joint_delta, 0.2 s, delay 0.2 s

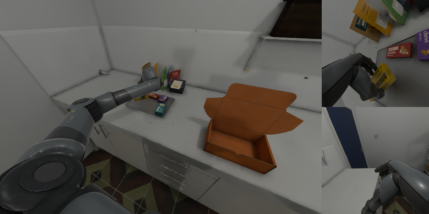R joints -41 57 104 143 -112 107 -82, 267 -473 350, 74 -13 -66, -10 -99 9, 96, tips 17 -13 122, 29 106 123, 6 107 125, -18 107 121. L joints 55 58 -51 79 36 -92 60, 673 433 84, -22 26 -94, -77 -64 0, 51, tips 16 -12 123, 27 -81 125, 6 -77 124, -13 -41 57. Torso joints 626. Base. Head 24 40. Camera 127 35 511, 70 32 -64, 41 -91 0

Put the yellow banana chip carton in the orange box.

R501497502500501500497500 L475531511603506499488485t502490499i499507500m500504499r500499499 E499500
